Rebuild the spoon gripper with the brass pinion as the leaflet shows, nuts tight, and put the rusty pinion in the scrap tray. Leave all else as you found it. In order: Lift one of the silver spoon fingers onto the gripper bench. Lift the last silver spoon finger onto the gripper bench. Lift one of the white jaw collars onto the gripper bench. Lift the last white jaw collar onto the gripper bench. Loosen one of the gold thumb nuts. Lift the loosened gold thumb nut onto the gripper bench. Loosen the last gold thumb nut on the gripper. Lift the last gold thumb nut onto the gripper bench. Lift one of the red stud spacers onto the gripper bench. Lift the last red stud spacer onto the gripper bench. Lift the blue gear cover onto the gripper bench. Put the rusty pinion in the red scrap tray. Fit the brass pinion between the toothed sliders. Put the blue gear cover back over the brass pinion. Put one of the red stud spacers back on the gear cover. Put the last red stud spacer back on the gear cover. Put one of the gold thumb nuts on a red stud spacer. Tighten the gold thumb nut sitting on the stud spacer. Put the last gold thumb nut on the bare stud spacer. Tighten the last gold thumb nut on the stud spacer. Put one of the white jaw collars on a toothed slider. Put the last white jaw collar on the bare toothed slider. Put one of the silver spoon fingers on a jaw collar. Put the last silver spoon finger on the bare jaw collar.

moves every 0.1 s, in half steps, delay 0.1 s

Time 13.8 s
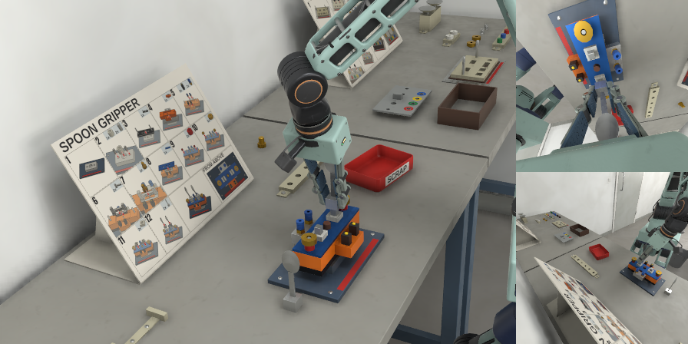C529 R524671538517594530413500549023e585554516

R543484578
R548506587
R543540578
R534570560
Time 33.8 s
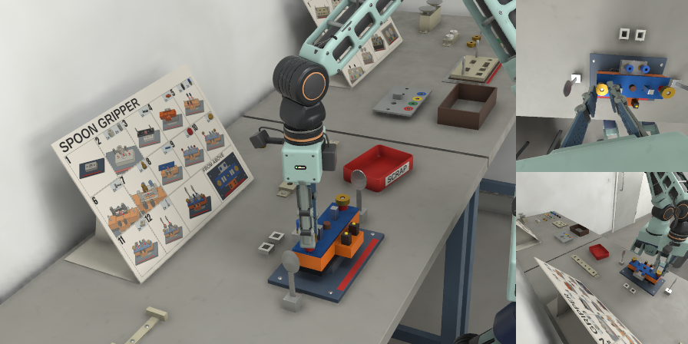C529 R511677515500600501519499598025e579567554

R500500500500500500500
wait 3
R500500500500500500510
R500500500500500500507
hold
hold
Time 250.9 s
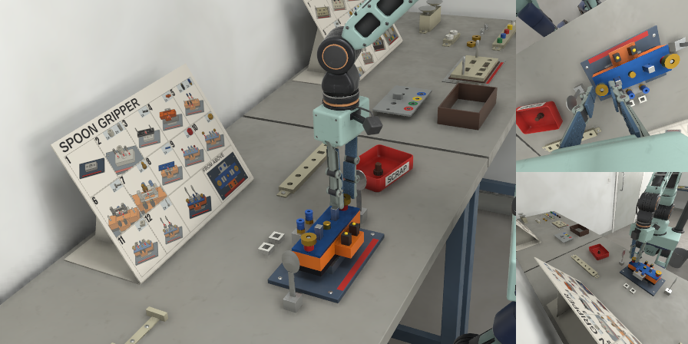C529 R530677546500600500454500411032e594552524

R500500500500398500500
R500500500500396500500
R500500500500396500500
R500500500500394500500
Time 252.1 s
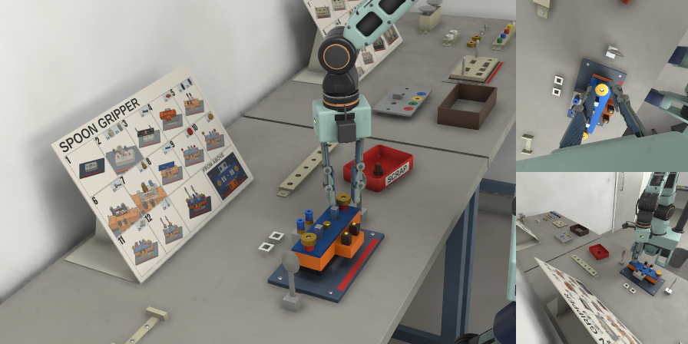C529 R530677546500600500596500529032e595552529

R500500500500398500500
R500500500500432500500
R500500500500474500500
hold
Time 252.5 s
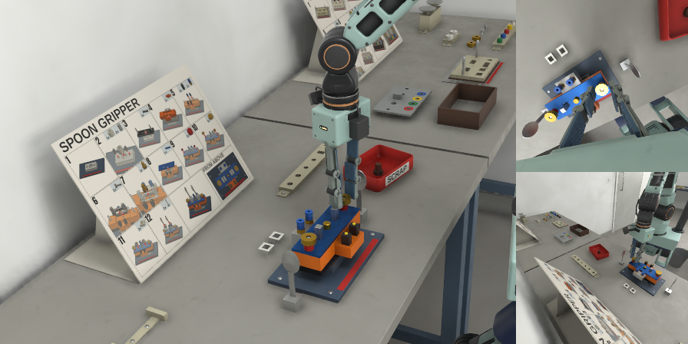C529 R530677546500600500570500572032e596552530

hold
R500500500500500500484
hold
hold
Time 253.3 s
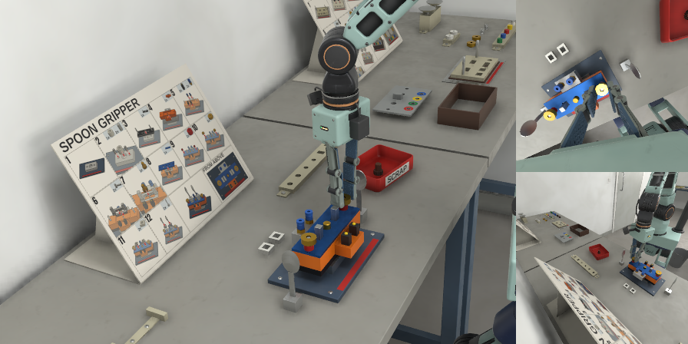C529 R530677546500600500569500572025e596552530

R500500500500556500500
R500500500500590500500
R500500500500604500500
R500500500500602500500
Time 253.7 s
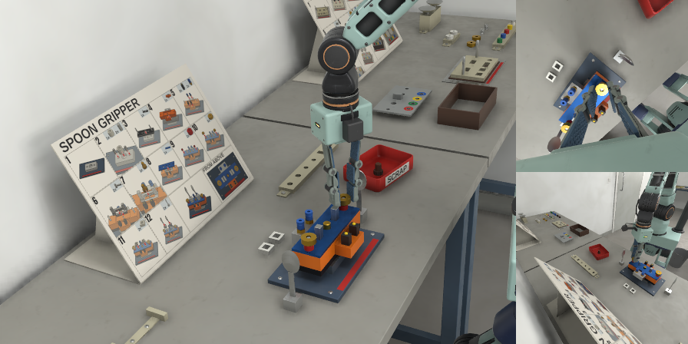C529 R530677546500600500597500523025e595552528

R500500500500602500500
R500500500500606500500
R500500500500604500500
R500500500500604500500
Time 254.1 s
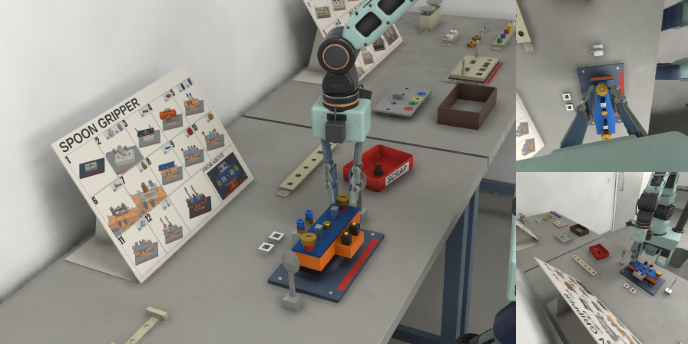C529 R530677546500600500590500457025e595552527

R501500502500604500500
R501500502500604500500
R501500502500604500500
R500500500500602500500
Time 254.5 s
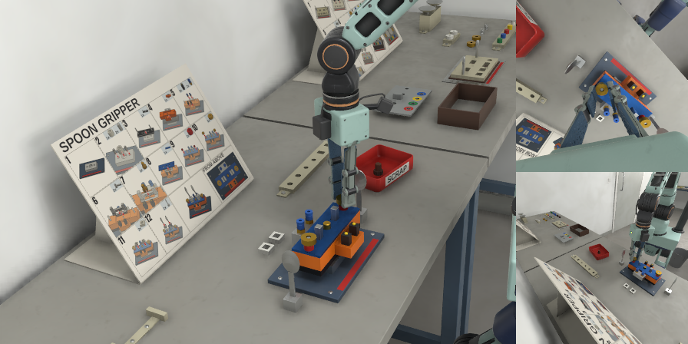C529 R529677546500600500525500403025e594552525

R502500499500604500500
R502500499500604500500
R502500499499604498500
R502500499499604498500
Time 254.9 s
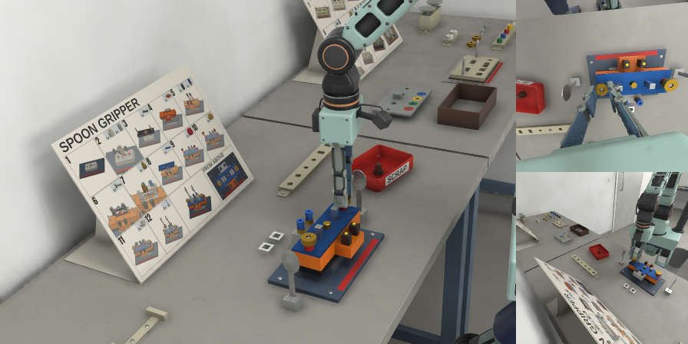C529 R529677546499600500458500409025e594552524

R502500499500602500500
R502500499500604500500
R500500500499604498500
R500500500499598498500
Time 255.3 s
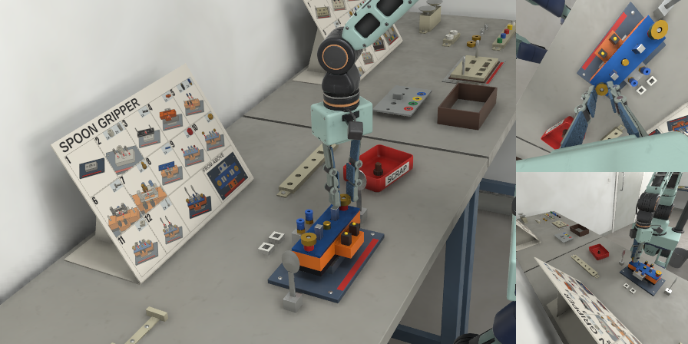C529 R530678547500600500404500473025e593552522

R500500500500584500500
R500500500500572500500
R500500500500568500500
R500500500500558500500
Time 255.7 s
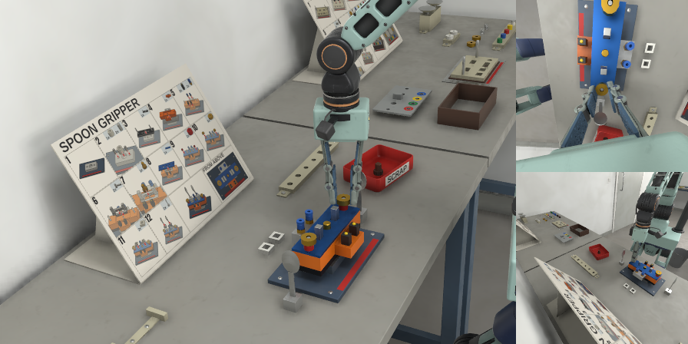C529 R530678546500600500404500529025e592552521

R500500500500534500500
hold
hold
R500500500500502500513
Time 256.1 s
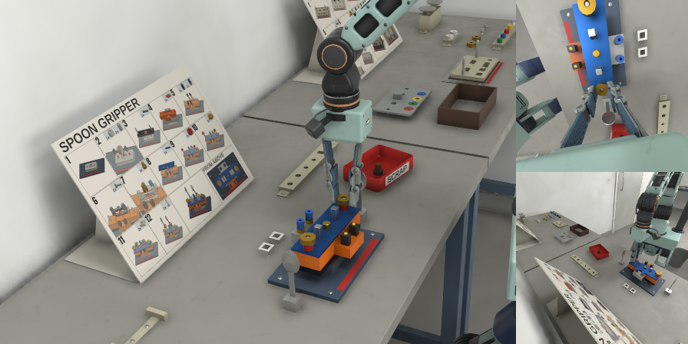C529 R530678546500600500409500542025e592552520

hold
hold
hold
hold
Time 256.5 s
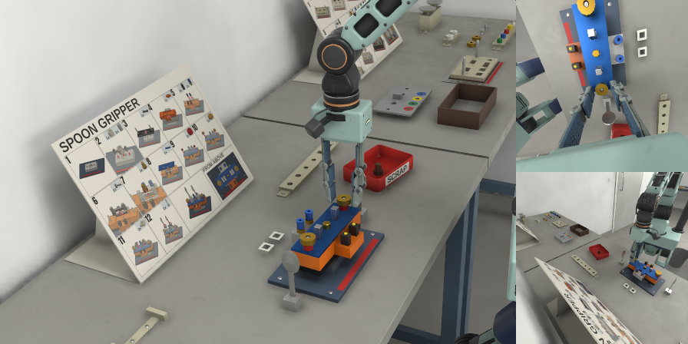C529 R530678546500600500410500543038e592552520

hold
R497478500
R490460500
R458458506500502500500
R422468509500504500500
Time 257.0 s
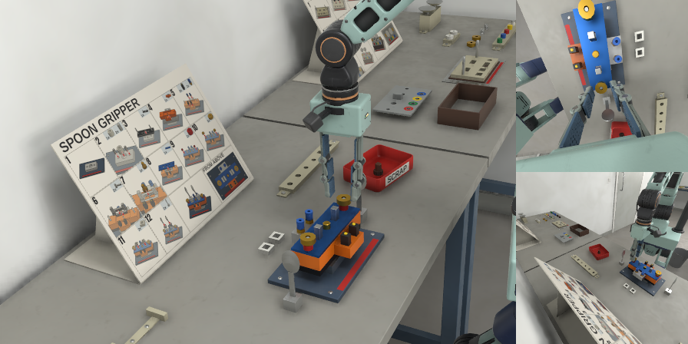C529 R528672547500600500410500543038e593551520

R398484511502504499500e430526519
R391500512500504500500
R399526513500504500500
R412548510501504502500
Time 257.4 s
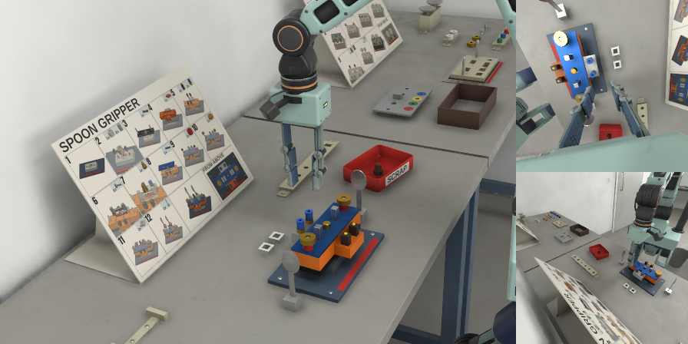C529 R509669549501600500411500546038e581556523

R443576506500504503500
R477592503500504503500
R497580503
R502558499
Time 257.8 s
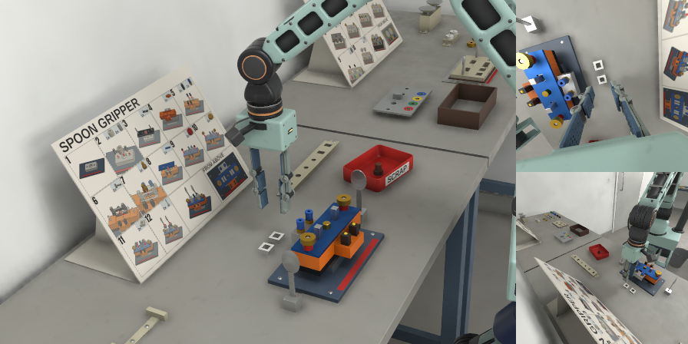C529 R496686551501600500413501548038e563567527

R502530499
hold
hold
hold
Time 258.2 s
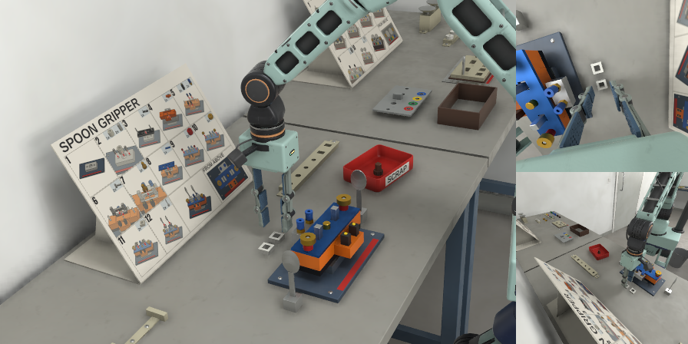C529 R496692550500600500413500549038e562568527

R500500500500502500500
hold
hold
R500514500
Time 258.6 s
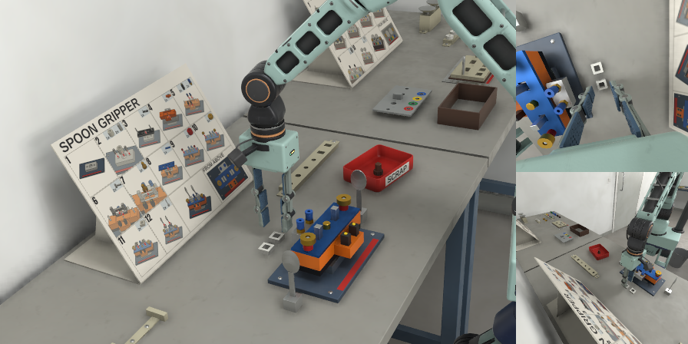C529 R496692550500600500413500549038e562568527

R500528500
R500534500
R500530500
R500516500
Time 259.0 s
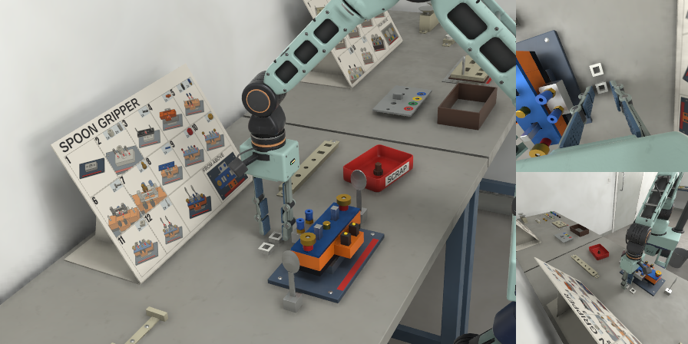C529 R496697550500600500413500549038e560570527

R500504500
hold
hold
R500500500500502500479
hold
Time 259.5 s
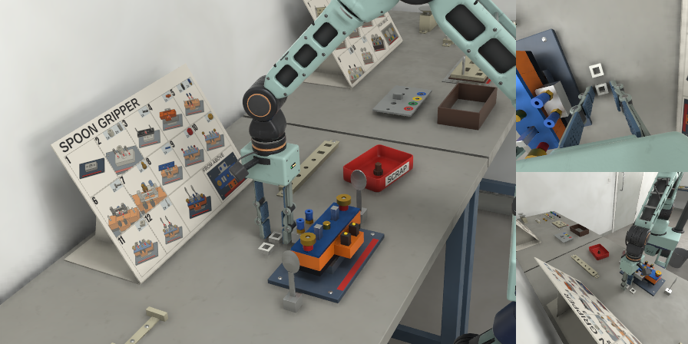C529 R496698550500600500413500549038e559571527

R500500500500500500500
hold
hold
hold
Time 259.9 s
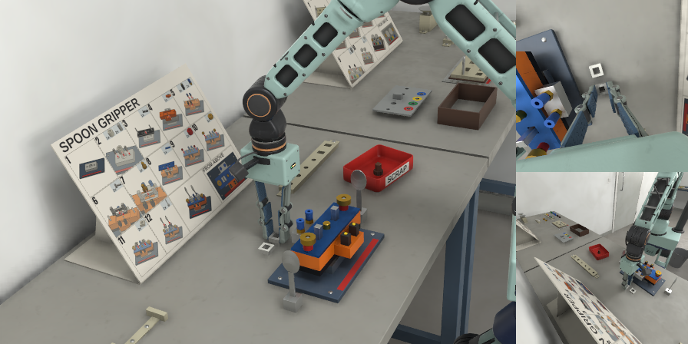C529 R496698550500600500413500550023e559571527

hold
R500500500500500500490
hold
hold
hold
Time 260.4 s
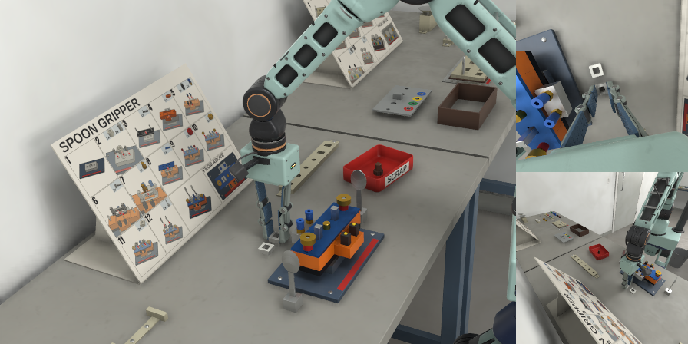C529 R496698550500600500413500550023e559571527

hold
R500482500
R500460500
R504432499
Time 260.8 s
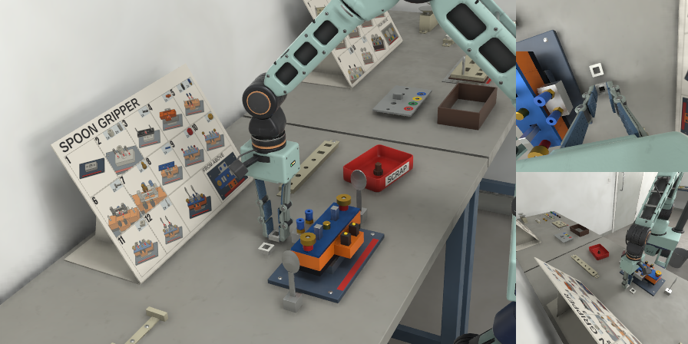C529 R496694550500600500413500550023e561569527

R510416497
R525406490500502500500
R540414483
R562434472499502498500
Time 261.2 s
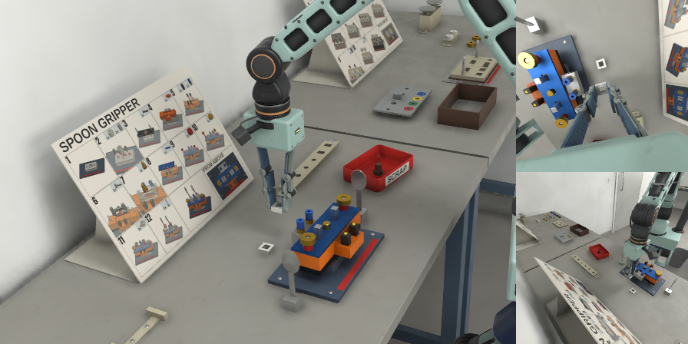C529 R502676548499600500414499551023e573560523

R580460465
R588484462500502497500
R585500464
R564514474
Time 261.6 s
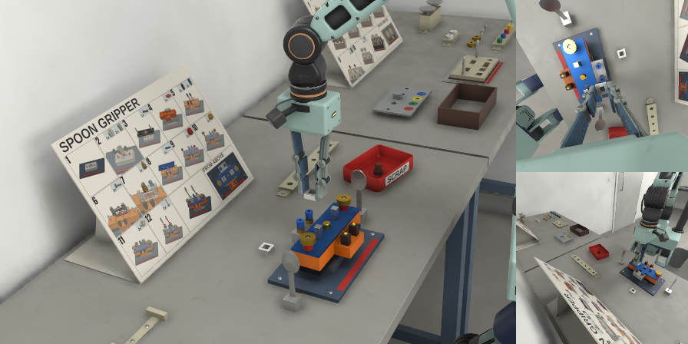C529 R519670540499600501414499552023e590552519

R540518483
R519512492
R506504498
hold
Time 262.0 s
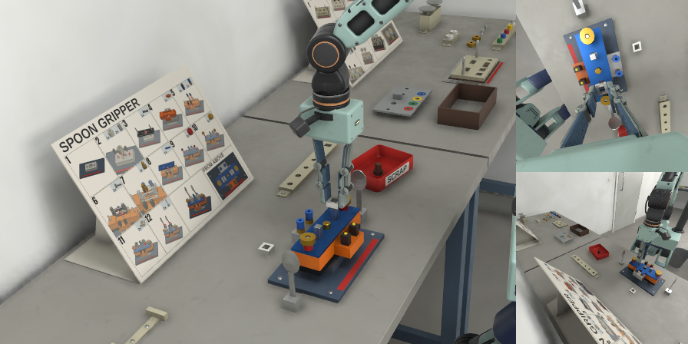C529 R525673538500600500414500552023e593551518

hold
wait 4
R500504500
R500506500
R500510500
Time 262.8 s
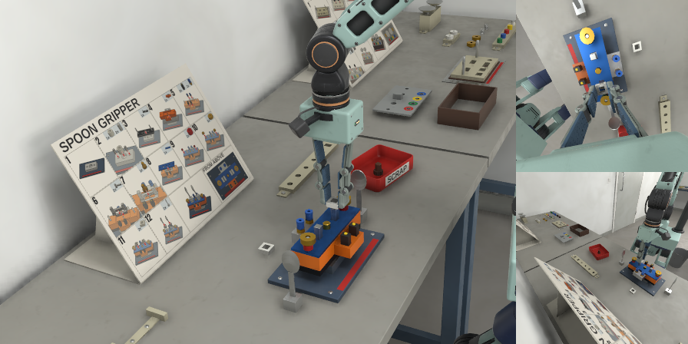C529 R525673538500600500414500552023e593551518

R500510500
R500510500
R500510500
R500512500
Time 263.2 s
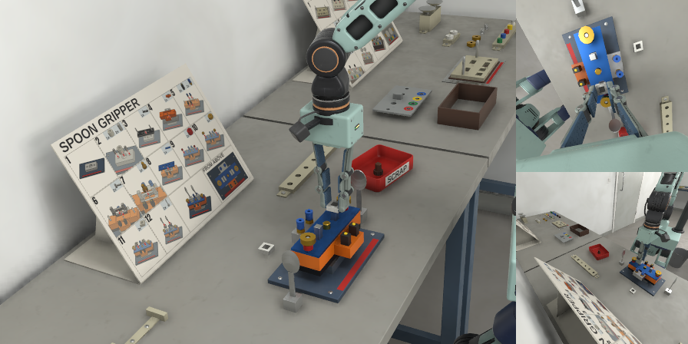C529 R525675538500600500414500552023e591552518

R500512500
R500510500
R500510500
R500510500
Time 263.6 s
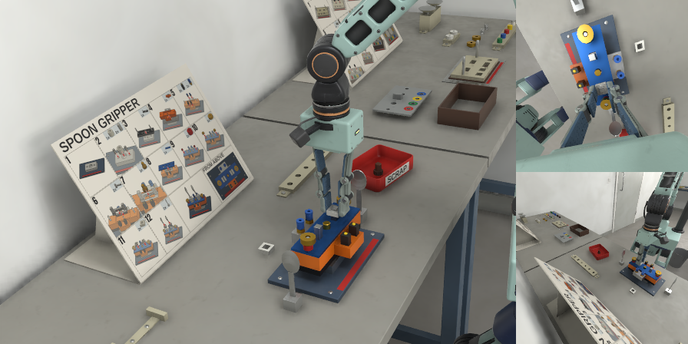C529 R525678538500600500414500552023e589552519

R500510500
R500510500
R500508500
R500504500
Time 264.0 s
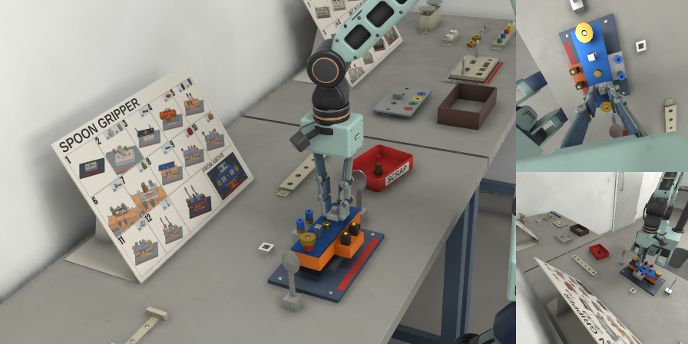C529 R525680538500600500414500552023e588553519

hold
hold
R500502500500500500521
hold
hold
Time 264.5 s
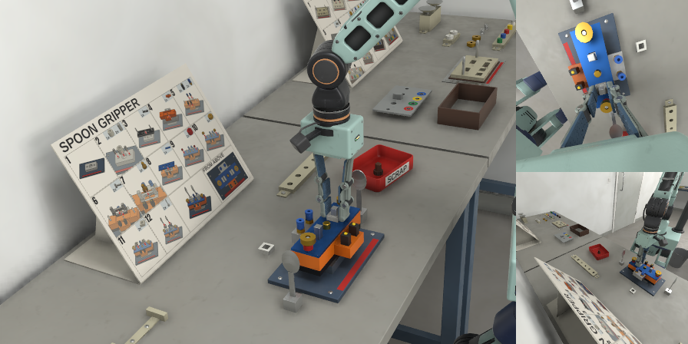C529 R525680538500600500414500552027e588553519

hold
hold
hold
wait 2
R500480500500500500492
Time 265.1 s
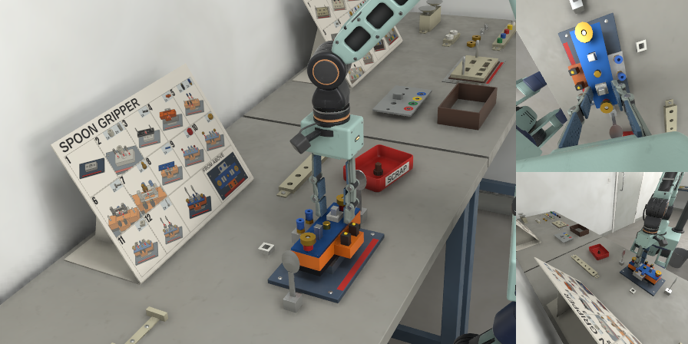C529 R525681538500600500414500552044e588553519

R493458501
R466446502
R433450506500498500500
R407470509
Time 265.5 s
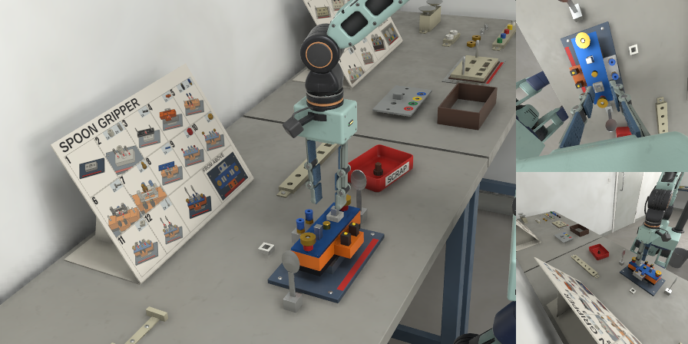C529 R517670539500600500414500551036e589553518

R398494508
R398526508500498500500
R411554508
R438578507e427546518
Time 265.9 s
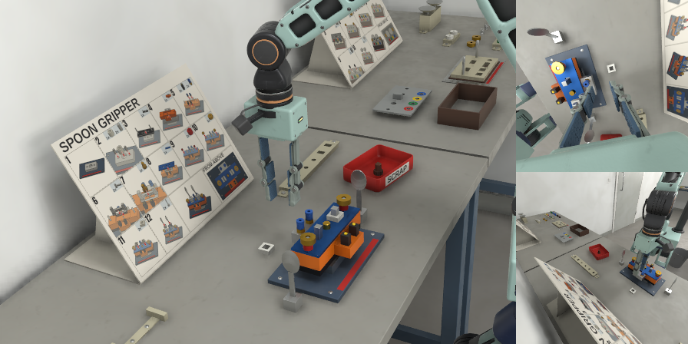C529 R497674541501600500413501550036e570562521

R463588505500498503500
R481578502
R493556501
R500530500
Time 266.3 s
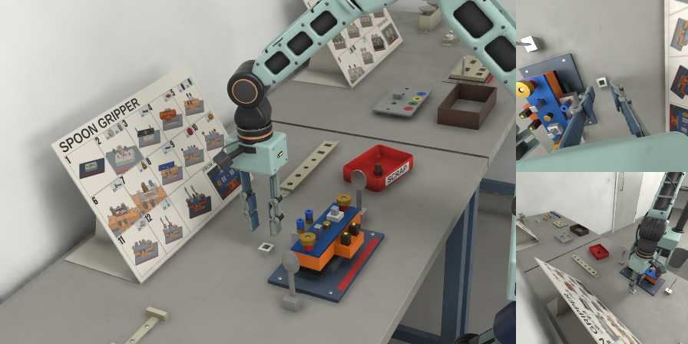C529 R491689541501600500413501549036e561568523

hold
hold
hold
hold
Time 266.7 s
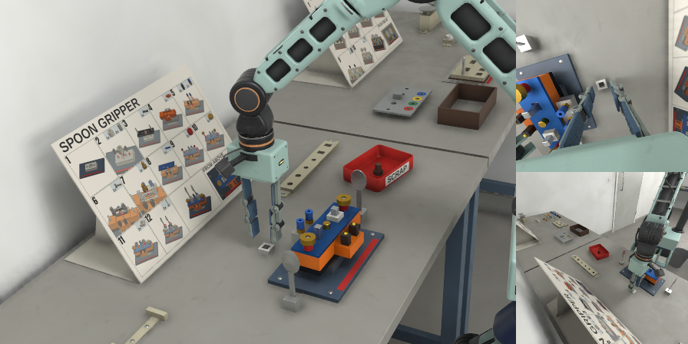C529 R491691541500600500413500549036e560569523

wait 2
R500514500500498500500
R500530500500496500500
R502536499
R502528499
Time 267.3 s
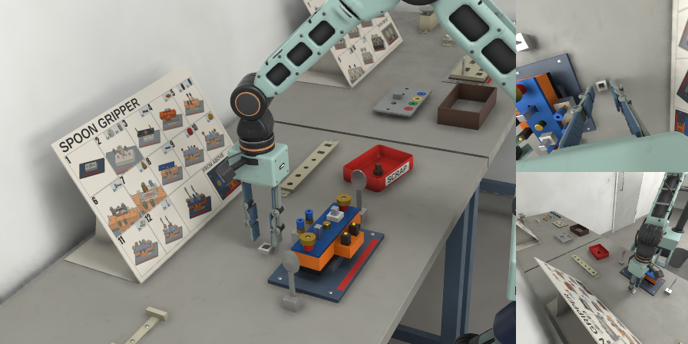C529 R491695541500600500412500548036e558571524

R500516500
hold
hold
hold
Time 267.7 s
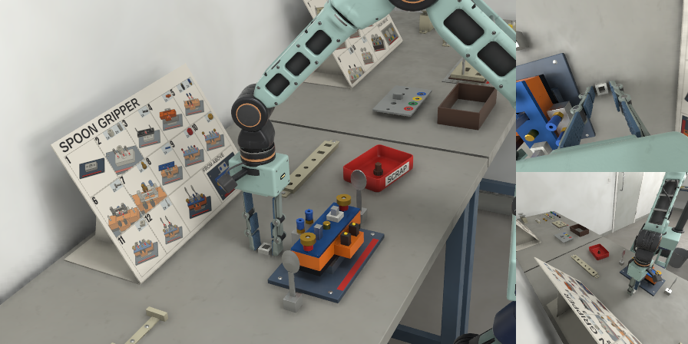C529 R491699541500600500412500548036e557572524

R500500500500500500481
hold
hold
hold
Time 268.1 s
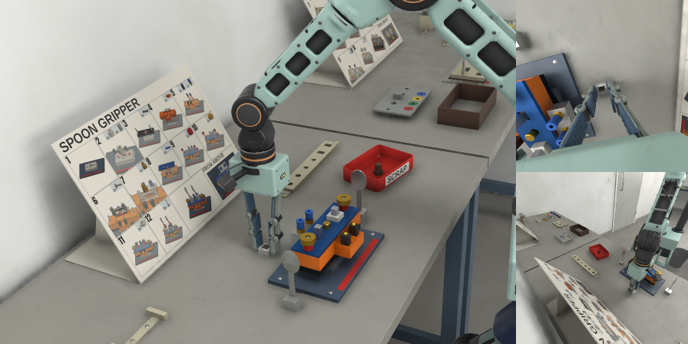C529 R491699541500600500412500548024e557572524

hold
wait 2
R500500500500500500492
hold
hold
